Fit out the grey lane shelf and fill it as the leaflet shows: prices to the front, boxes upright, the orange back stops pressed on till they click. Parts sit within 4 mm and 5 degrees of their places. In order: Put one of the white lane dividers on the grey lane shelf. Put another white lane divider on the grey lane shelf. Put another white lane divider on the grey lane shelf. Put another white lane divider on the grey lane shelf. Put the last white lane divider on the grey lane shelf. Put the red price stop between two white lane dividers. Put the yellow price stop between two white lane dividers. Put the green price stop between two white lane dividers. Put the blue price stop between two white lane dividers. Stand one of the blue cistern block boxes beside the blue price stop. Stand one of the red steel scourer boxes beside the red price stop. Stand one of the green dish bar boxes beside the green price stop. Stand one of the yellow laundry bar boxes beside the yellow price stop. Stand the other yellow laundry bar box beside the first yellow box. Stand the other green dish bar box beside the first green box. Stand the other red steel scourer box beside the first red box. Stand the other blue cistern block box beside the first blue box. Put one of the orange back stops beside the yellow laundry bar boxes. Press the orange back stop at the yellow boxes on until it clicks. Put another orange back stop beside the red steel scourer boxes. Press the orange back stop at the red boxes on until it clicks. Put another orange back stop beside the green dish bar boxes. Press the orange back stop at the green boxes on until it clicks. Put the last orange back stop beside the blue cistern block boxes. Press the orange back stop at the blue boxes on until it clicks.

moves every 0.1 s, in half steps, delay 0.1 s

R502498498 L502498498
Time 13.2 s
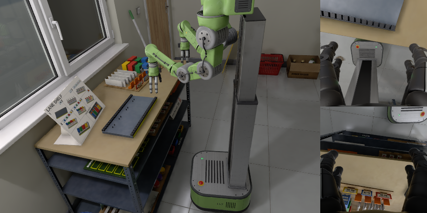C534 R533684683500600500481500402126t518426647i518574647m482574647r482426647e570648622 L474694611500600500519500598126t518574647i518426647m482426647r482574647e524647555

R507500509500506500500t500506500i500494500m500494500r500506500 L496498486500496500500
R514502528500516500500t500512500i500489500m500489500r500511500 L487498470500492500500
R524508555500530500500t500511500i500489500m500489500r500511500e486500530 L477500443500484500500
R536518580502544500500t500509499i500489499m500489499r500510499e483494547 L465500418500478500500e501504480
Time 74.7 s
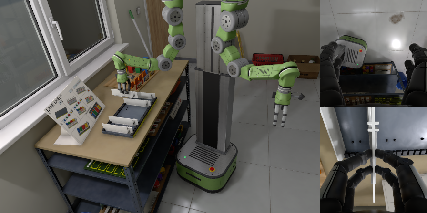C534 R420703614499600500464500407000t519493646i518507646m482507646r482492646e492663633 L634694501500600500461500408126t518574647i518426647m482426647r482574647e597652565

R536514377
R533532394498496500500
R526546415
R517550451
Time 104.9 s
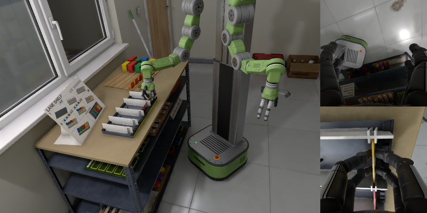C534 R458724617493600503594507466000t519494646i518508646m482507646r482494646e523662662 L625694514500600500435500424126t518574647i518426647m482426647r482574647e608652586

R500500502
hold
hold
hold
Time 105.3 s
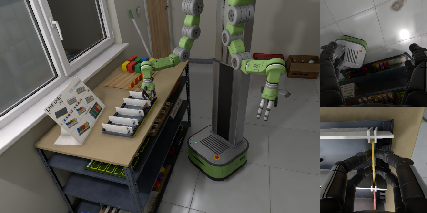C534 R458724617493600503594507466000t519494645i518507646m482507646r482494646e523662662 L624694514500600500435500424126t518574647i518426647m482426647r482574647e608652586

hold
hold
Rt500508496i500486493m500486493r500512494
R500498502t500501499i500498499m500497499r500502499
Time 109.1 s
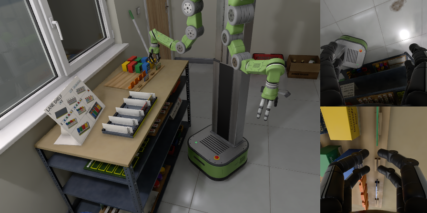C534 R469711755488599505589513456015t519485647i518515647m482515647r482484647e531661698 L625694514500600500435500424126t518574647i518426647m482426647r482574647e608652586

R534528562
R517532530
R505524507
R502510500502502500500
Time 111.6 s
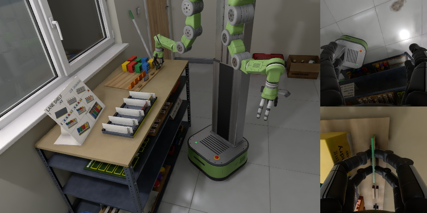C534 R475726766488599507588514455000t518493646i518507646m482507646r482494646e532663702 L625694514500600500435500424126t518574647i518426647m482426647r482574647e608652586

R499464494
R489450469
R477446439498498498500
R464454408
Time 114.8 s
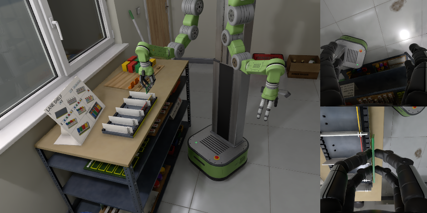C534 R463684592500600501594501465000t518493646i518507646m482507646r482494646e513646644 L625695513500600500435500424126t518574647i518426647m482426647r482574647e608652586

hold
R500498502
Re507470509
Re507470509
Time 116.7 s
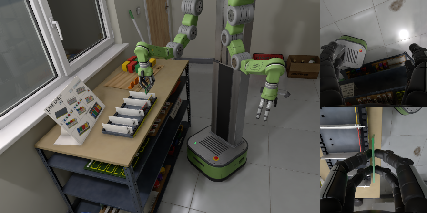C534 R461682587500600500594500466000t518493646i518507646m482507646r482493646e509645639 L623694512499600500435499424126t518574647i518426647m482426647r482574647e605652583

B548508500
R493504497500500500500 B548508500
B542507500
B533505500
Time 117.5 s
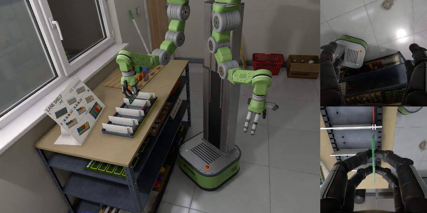C534 R438683565500600501594500466000t518493646i518507646m482507646r482493646e489645619 L600695490500600500435500424126t518574647i518426647m482426647r482574647e584652563

hold
hold
hold
hold
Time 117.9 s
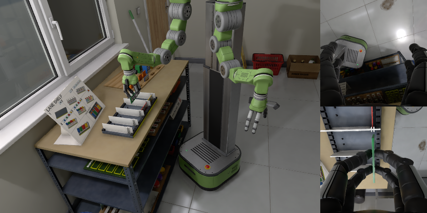C534 R440682566500600500594500466000t518493646i518507646m482507646r482493646e489645619 L602694491500600500435500424126t518574647i518426647m482426647r482574647e584652563

hold
hold
hold
hold
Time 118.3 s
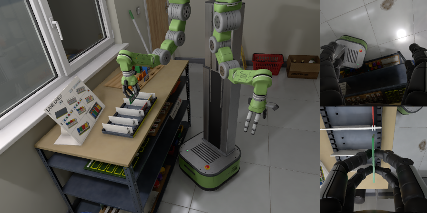C534 R439683565500600501594500466000t518493646i518507646m482507646r482493646e489645619 L601695490500600500435500424126t518574647i518426647m482426647r482574647e584652563

R500504502 L498504502
R498518502e498518498 L498518500e500518498
R498534502i499478488m499478488r499521488e498534500 L500534500e500534498
R500550502e500546500 L500548502e500546500
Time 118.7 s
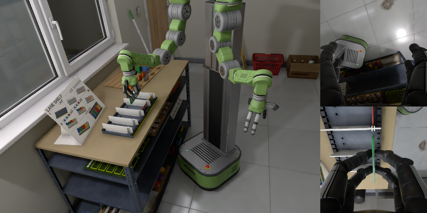C534 R439684566500600500594500466000t518493646i518507646m482507646r482493646e489646619 L601696490500600500435500424126t518574647i518426647m482426647r482574647e584653563

R502552502e500548500 L501550504e500550502
R503550504e500550500 L501550506e500550502
R501544504e498548500 L503544504e500548500
R501540504e498544498 L500542502e500546498
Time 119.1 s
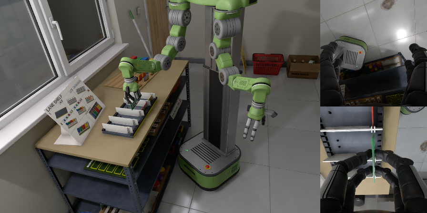C534 R439695565500600501594500466000t518493646i518507646m482507646r482493646e489656619 L601707490500600500435500424126t518574647i518426647m482426647r482574647e584663563

R500534502e498540498 L500534502e500540498
R500522502e498526498 L500520502e500528498
Re497512496
hold
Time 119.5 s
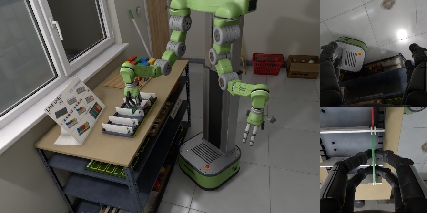C534 R439703565500600500594500466000t518493646i518507646m482507646r482493646e489664619 L601714490500600500435500424126t518574647i518426647m482426647r482574647e584671563

L501500504
hold
hold
R500506502
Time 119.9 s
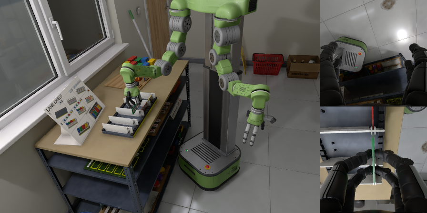C534 R439702566500600500594500466000t518493646i518507646m482507646r482493646e489665619 L601714490500600500435500424126t518574647i518426647m482426647r482574647e584672563

R502518502e502504502
R503526504e505506503
R503528504e505510503
R501520504e503508504
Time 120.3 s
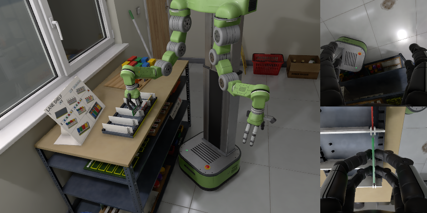C534 R439707565500600501594500466000t518493646i518507646m482507646r482493646e489666619 L601714490500600500435500424126t518574647i518426647m482426647r482574647e584672563

R500508502
hold
hold
hold
R501500504500498502500
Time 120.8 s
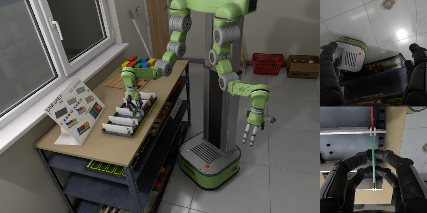C534 R439709565500600501594500466000t518493646i518507646m482507646r482493646e489667620 L601714490500600500435500424126t518574647i518426647m482426647r482574647e584672563

R500500502503498504500t501514493i499478488m499478488r499521488
R502504502503498504500i499478488m499478488r499521488
R502506502i499478488m499478488r499521488
R500510502500500502500i499478488m499478488r499521488
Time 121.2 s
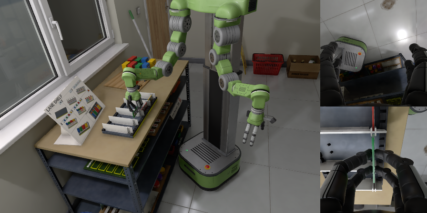C534 R439709565498600502594502467000t519493646i518507646m482507646r482493646e490667620 L601714490500600500435500424126t518574647i518426647m482426647r482574647e584672563

R500510502i499478488m499478488r499521488
R501510504i499478488m499478488r499521488
R501510504i499478488m499478488r499521488
R501510504i499478488m499478488r499521488
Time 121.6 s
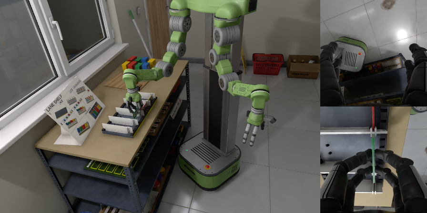C534 R439712565497600502594503467000t519493646i518507646m482507646r482493646e491668620 L601714490500600500435500424126t518574647i518426647m482426647r482574647e584672563

R500510502i499478488m499478488r499521488
R500510502
R500510502
R501510504
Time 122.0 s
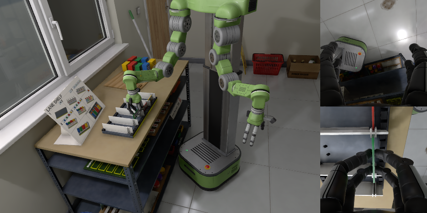C534 R439714565498600502594503467000t519493646i518507646m482507646r482493646e491669620 L601714490500600500435500424126t518574647i518426647m482426647r482574647e584672563

R503510504
R501510504
R500510502
R500510502
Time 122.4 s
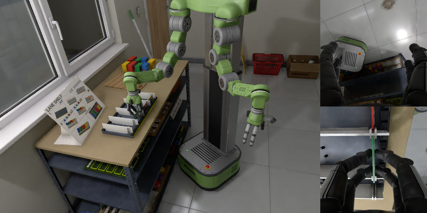C534 R439716565497600502594503467000t519493646i518507646m482507646r482493646e491670620 L601714490500600500435500424126t518574647i518426647m482426647r482574647e584672563

R502510502
R501508504
R501508504
R501510504
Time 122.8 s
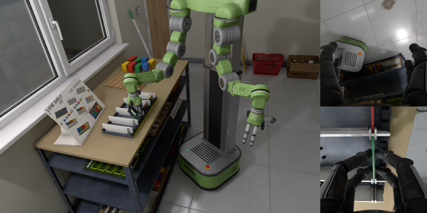C534 R439719565498600502594503467000t519493646i518507646m482507646r482493646e491670621 L601714490500600500435500424126t518574647i518426647m482426647r482574647e584672563

R500510502
R500510502
R500510502
R500510502
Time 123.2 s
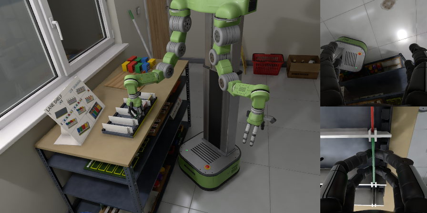C534 R439721565498600502594503467000t519493646i518507646m482507646r482493646e491671621 L601714490500600500435500424126t518574647i518426647m482426647r482574647e584672563

R500510502
R501510504
R501508504
R502506502
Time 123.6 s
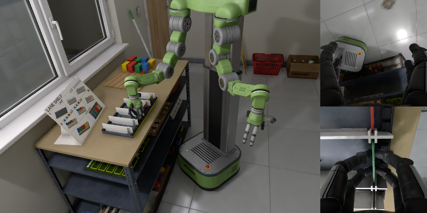C534 R439723565497600502594503467000t519494646i518507646m482507646r482493646e492671621 L601714490500600500435500424126t518574647i518426647m482426647r482574647e584672563

R502506502
R500498502
hold
hold
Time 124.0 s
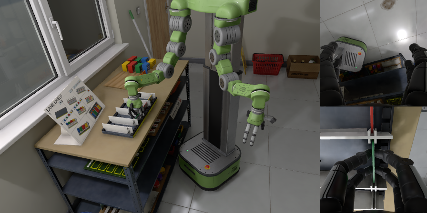C534 R439723565497600502594503467000t519493646i518507646m482507646r482493646e492671621 L601714490500600500435500424126t518574647i518426647m482426647r482574647e584672563

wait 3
Rt500510495i499483492m499483492r499516492
R501498504t500504499i500494498m500494498r500506498
Rt500499500i500501500m500501500r500499500
Rt500499500i500501500m500501500r500499500
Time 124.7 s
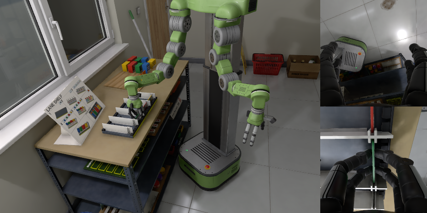C534 R439723565498600502594503467000t519493646i518508646m482508646r482493646e492672621 L601714490500600500435500424126t518574647i518426647m482426647r482574647e584672563

Rt500498499i500502499m500502499r500499499
Rt500498499i500502499m500502499r500498499
R500498502t500496500i500504500m500504500r500495500
Rt500496500m500504500
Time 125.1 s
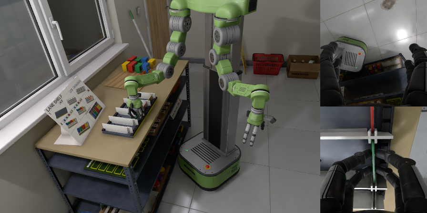C534 R439723565498600502594503467004t519490646i518510646m482510646r482490646e492672621 L601714490500600500435500424126t518574647i518426647m482426647r482574647e584672563

Rt500496501i500503501m500503501
hold
R500492502
R501472504i500501500m500501500r500499500
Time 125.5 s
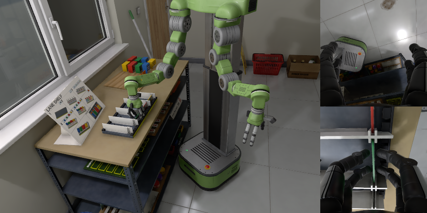C534 R439723565498600502594503467012t519486646i518513647m482514647r482486646e492671621 L601714490500600500435500424126t518574647i518426647m482426647r482574647e584672563

R498452516t499499500i500502500m500501500r500498500
R495438545
R490440578502502502500m500501500
R484458610
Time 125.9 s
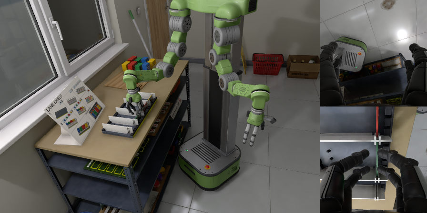C534 R438713571497600502594503467014t518485647i518515647m482515647r482485646e492671623 L601714490500600500435500424126t518574647i518426647m482426647r482574647e584672563

R481478628502504502500
R478492635
R476498635502504502500
R474502635
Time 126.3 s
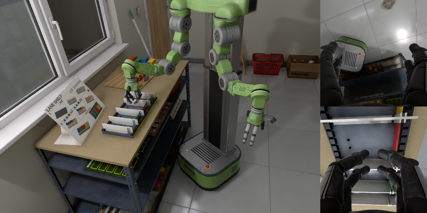C534 R434708596495600502593505465015t518485647i518515647m482515647r482484646e495672636 L601714490500600500435500424126t518574647i518426647m482426647r482574647e584672563

R474502635504504501500
R472500634
R471500632503502504500
R472500634503504504500
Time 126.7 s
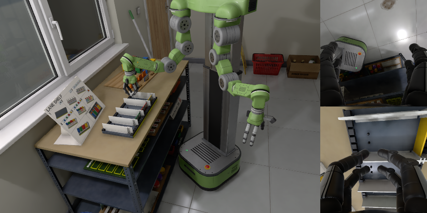C534 R428708623494600503593506463015t518485647i518515647m482515647r482484646e498674647 L601714490500600500435500424126t518574647i518426647m482426647r482574647e584672563

R474502635505504503500
R482500636
R492500637503502504500
R500500637503504504500
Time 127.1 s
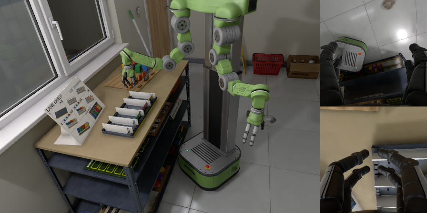C534 R423708651492600504592508461015t518485647i518515647m482515647r482484646e499674655 L601714490500600500435500424126t518574647i518426647m482426647r482574647e584672563

R512500636503504504500
R524500634503504504500
R538500630
R553500625504504501500
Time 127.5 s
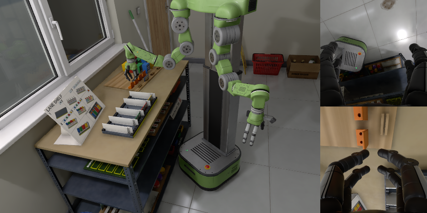C534 R425709678490599504590511459015t518485647i518515647m482515647r482484646e501675662 L601714490500600500435500424126t518574647i518426647m482426647r482574647e584672563

R566500617504504501500
R579504611502504502500
R582512601502502502500
R576530586502502502500
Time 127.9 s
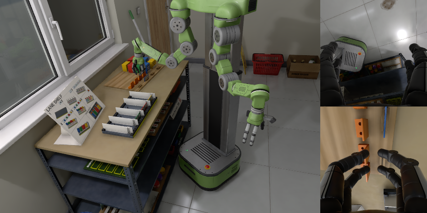C534 R439709702488599505589513457015t518485647i518515647m482515647r482484646e508675666 L601714491500600500435500424126t518574647i518426647m482426647r482574647e584672563

R558544564502502502500
R534548537
R512538514502502500500
R503522504
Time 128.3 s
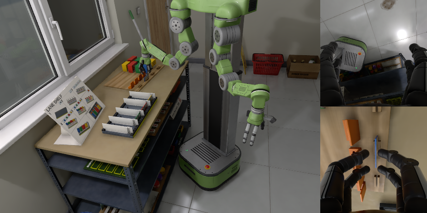C534 R449717714487599506589514456015t518485647i518515647m482515647r482484646e515678666 L601714491500600500435500424126t518574647i518426647m482426647r482574647e584672563

hold
hold
hold
hold
hold
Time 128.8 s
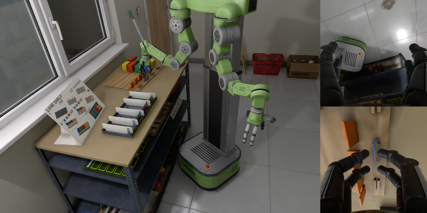C534 R449719714487599506588514455015t518485647i518515647m482515647r482484646e515679665 L601714491500600500435500424126t518574647i518426647m482426647r482574647e584672563

R502500500
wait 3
R500512500
R500524500
R500530500500502500500
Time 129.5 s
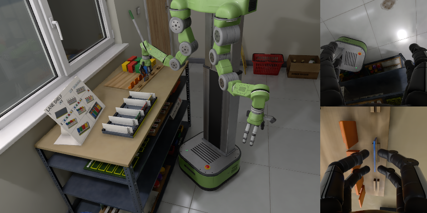C534 R449721713488599506588514455015t518485647i518515647m482515647r482484646e516680665 L601714491500600500435500424126t518574647i518426647m482426647r482574647e584672563

R500528500t500503500i500497500m500497500r500502500
R502520500t500505500i500495500m500495500r500504500
Ri500495500r500504500
Rt500505500i500495500m500495500r500504500
